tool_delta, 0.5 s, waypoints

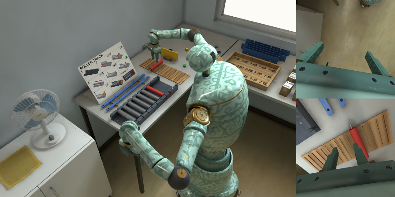R 0 1071 1582, 1 100 0, -56 1 83, 40. L -129 1030 672, -1 100 1, 82 1 -58, 110. Base. Camera 1998, -3 69 73, 100 5 0

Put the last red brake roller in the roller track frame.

R466544549499499469500 L500500500500499500500 B500500500
